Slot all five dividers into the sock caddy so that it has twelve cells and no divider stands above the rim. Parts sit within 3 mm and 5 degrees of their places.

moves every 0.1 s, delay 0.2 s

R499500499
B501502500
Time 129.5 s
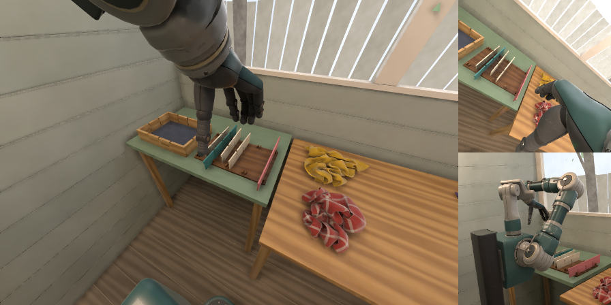C542 R498541307499600500551500586096t515488623i521606624m504606625r487607622l472604602e563494256

B503507500
B505513501
B508521502
B511528502
B513534502
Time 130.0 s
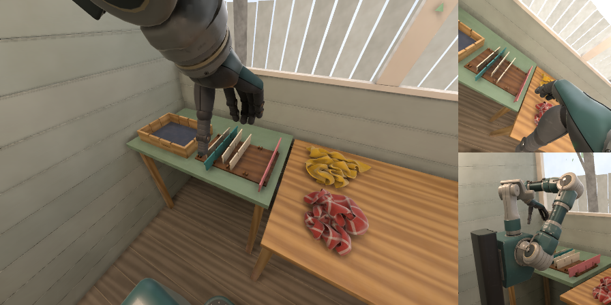C542 R497541308499600500551500586096t515488623i521606624m504606625r487607622l472604602e562495256

B515540503
B517546503
B520551503
B521555504
B523558505
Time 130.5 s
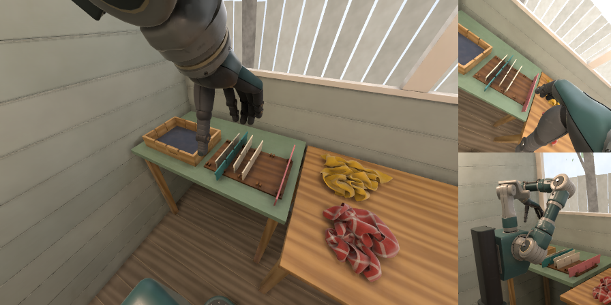C542 R497541308499600500551500586096t515488623i521606624m504606625r487607622l472604602e562494256

B524562504
B525564504
B525566504
B525567505
B526569505
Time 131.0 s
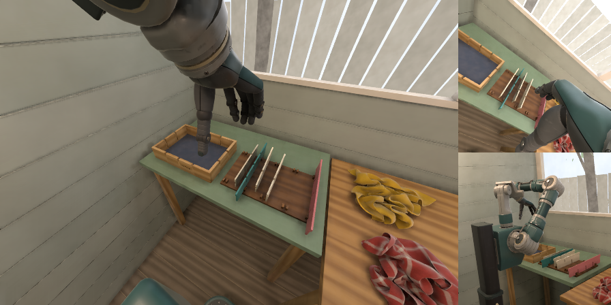C542 R498541307499600500551500586096t515488623i521606624m504606625r487607622l472604602e563494256

B526568505
B526567505
B525565504
B524563504
B523559504
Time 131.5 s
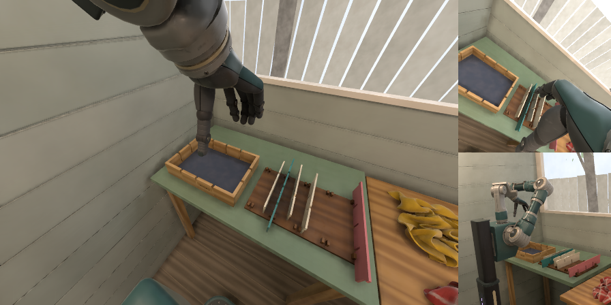C543 R498541307499600500551500586096t515488623i521606624m504606625r487607622l472604602e563494255

B521555504
B519551503
B518546503
B516541503
B513535503
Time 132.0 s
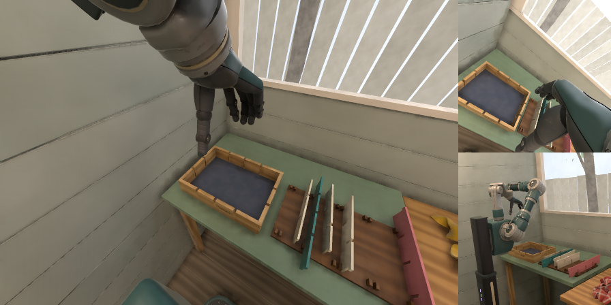C543 R498541307499600500551500586096t515488623i521606624m504606625r487607622l472604602e563494255

B511528502
B509521501
B506515501
B503508501
hold
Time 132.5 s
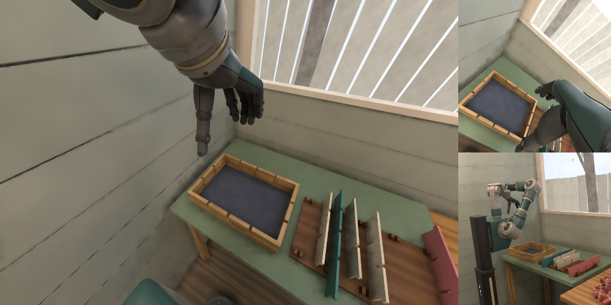C543 R498541307499600500551500586096t515488623i521606624m504606625r487607622l472604602e563494255

hold
hold
hold
hold
hold
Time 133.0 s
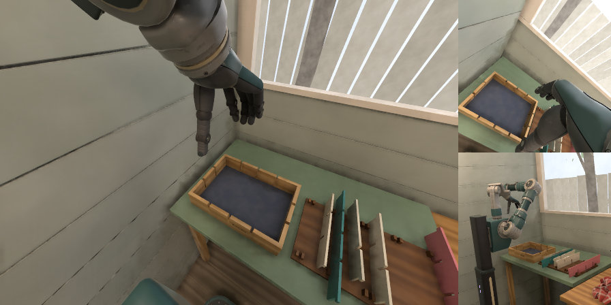C542 R498541307499600500551500586096t515488623i521606624m504606625r487607622l472604602e563494256

hold
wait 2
Ri501500500r500492501l500499501
Ri502500500m501500500r500462496l502480507
Rm502500500r502438471l505448498
Rm502500500r502448450l507438471
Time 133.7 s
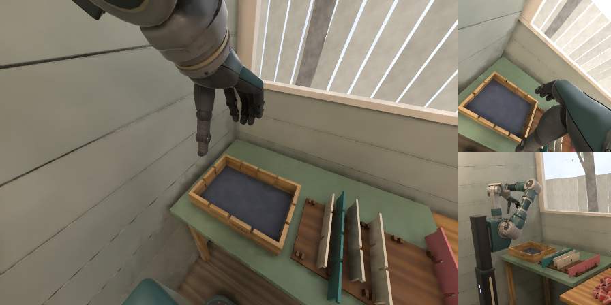C542 R498541307499600500551500586096t515488623i522605624m504606625r487591623l472598605e563494256

Ri501500500r503476452l505461452
Rl502488465
Rl500501484
hold
R501502499500499500500t500505501i500491501m500494500r500500499l500501497
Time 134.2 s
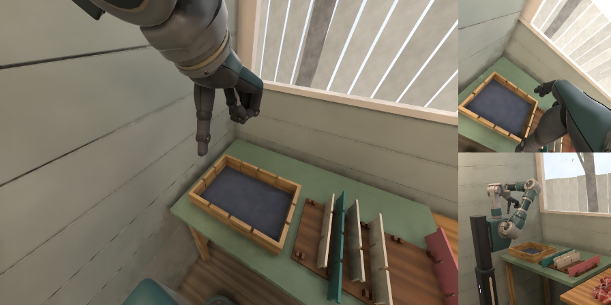C542 R498541307499600500551500586096t515488623i524605624m506606625r490540567l479538563e563494256

R506505499500497500500t500511501i500486501m500489500
R514511500500493500500t500511501i500487500m500488500
R524518500500489500500t500513500i500489500m500488500
R532524499500485500500t500512500i500488500m500488500
R538528499500483500500t500512500i500488500m500488500
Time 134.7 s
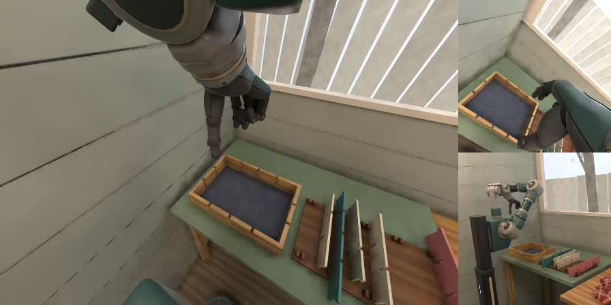C542 R504545308499600500543500590075t515501624i524589625m506593625r490540566l478539560e571498255

R540530499499482500500t500512500i500488500m500488500
R539530499499482500500t500511500i500488500m500488500
R538530500500481500500t500510500i500488500m500488500e548538479
R538530500500481500500t500509500i500495500m500488500
R539530500500482500500t500510500i500495500m500495500
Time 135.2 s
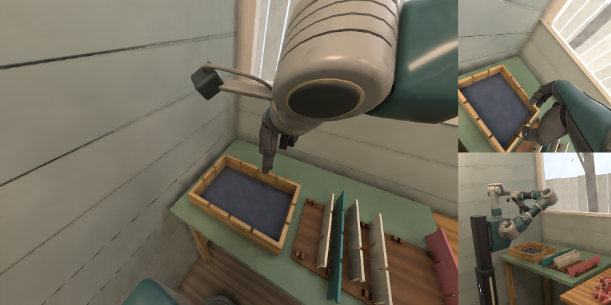C542 R524561308499600500512501599037t515519624i524569626m506573625r490540566l478539560e597516248

R539530500500482500500t500509500i500496500m500495500
R539530500500482500500t500506499i499494499m500495499r500500499l501500499
R538530500500481500500t500501500i500499500m500498500r499500500
R539529500500481500500t500504499i500498499m500498499
R539529501500481500500t501513496i500494498m500495497r500501498l500500498
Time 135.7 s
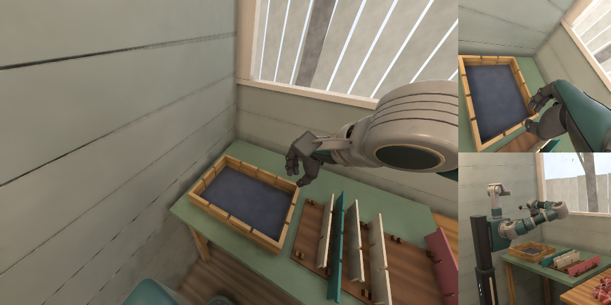C542 R545577308499600499479501598018t515530624i523562625m506563625r490540565l479539559e615538233

R539529501500482500500t500501500i500499500m500499500r501500500l500499500
R539530501501482500500t500496501i500503501m500502501r500500501l500500501e508526473
R539530500501481500500t499493502e505522478
R539529500500481500500
R539529501500481500500
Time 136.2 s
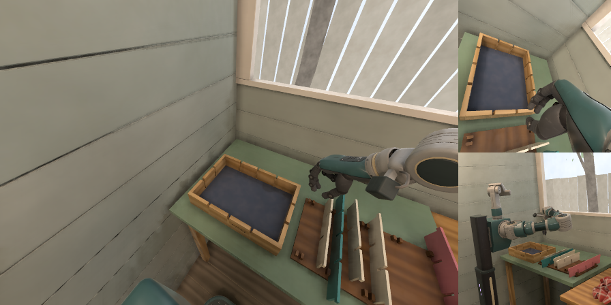C542 R567592309499600499448500586016t515532624i523562625m506563625r490540566l479539560e620553219

R540530501501481499500
R540530501501481499500
R540529501500481500500
R535530501500483500500
R529532501500486499500
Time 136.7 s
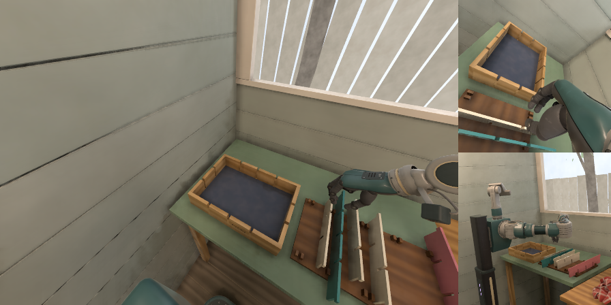C542 R588608310499600500423500564018t515531624i523563625m506563625r490540566l479539560e621563217

R519529500500490499500e499509506
R509522499
R502512499
R499504500
hold
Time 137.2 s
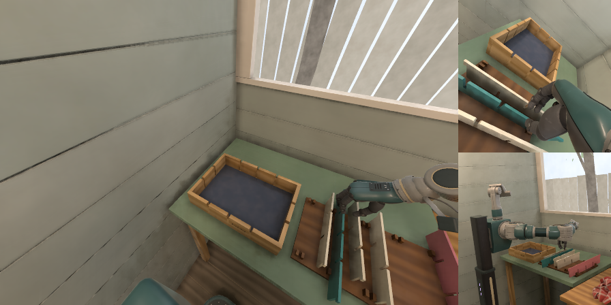C542 R597620310500600499415500552018t515531624i523563625m506563625r490540566l479539560e620566219

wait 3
R498499499
hold
R498499499
hold
hold
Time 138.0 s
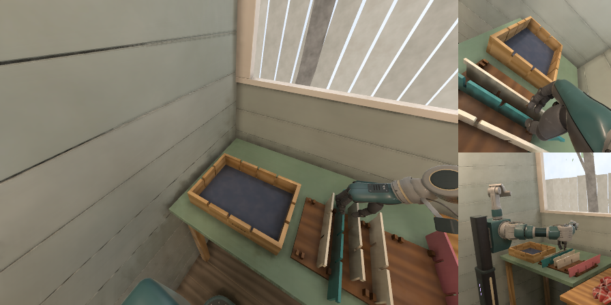C542 R597620310500600500415500552018t515531624i523563625m506563625r490540566l479539560e620567219

hold
R498503501501500500500t500501500
R498507502502500500500t501506499i500498500m500498500r500500499l500500499
R498509502t500502500m500499500r501500500l501500500
R499509501t500503500m500499500
R499508501501500500500t501509497i499495498m500496498r500500498l500500498
R498507500t499500500i500499500m500499500r499500500l500499500
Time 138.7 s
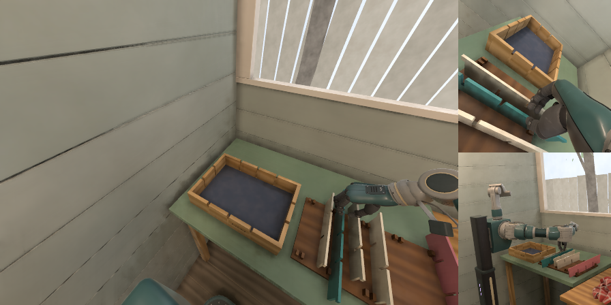C542 R597623310500600501415499552013t515534624i523561625m506562625r491540566l479539560e620568220

R498506500t500504499i500497500m500497500r499500499l500500499
R499505499t501508498i500496499m500496499r500500497l500500498
R499504499t500498501i500501500m500501500r500500501l500500501
R499504499t499493502i501503501m500502501
R500505499t499491502i501503501r500500502
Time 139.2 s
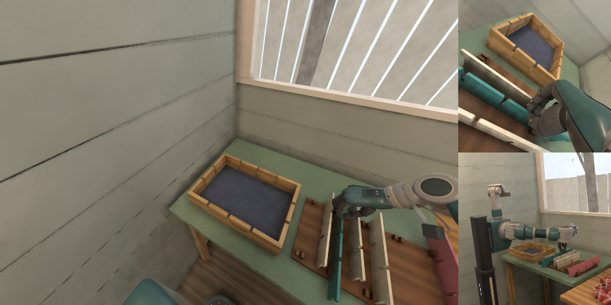C542 R597627311500600502415499552002t516541622i523558624m506558624r490540564l478539558e620570219

R500504499t500495501r500500501
Rt500499500
R499500499
Rt500503500i500497500m500498500
Rt500505500i500495500m500495500
